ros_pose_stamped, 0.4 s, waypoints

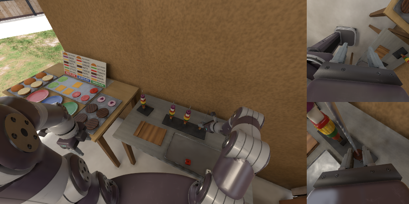R 537 -361 112, 64 30 -71, 43 -90 1, 29. L 245 310 382, 0 0 -100, 100 -9 0, 60. Base. Camera 22 -1 908, 68 1 -73, 1 -100 0
right_pose: {position: {x: 0.5370, y: -0.3610, z: 0.1122}, orientation: {x: -0.901, y: -0.206, z: -0.372, w: 0.082}}
right_gripper: {position: 0.0290}
left_pose: {position: {x: 0.2453, y: 0.3096, z: 0.3822}, orientation: {x: -0.739, y: -0.674, z: 0.002, w: 0.001}}
left_gripper: {position: 0.0599}
base: {forward: 0.0000, left: 0.0000, turn_left: 0.000}

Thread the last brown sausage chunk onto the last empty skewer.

right_pose: {position: {x: 0.5361, y: -0.3616, z: 0.1108}, orientation: {x: -0.903, y: -0.206, z: -0.370, w: 0.076}}
right_gripper: {position: 0.0420}
left_pose: {position: {x: 0.2448, y: 0.3103, z: 0.3821}, orientation: {x: -0.740, y: -0.672, z: 0.001, w: 0.000}}
base: {forward: 0.0000, left: -0.0001, turn_left: 0.000}
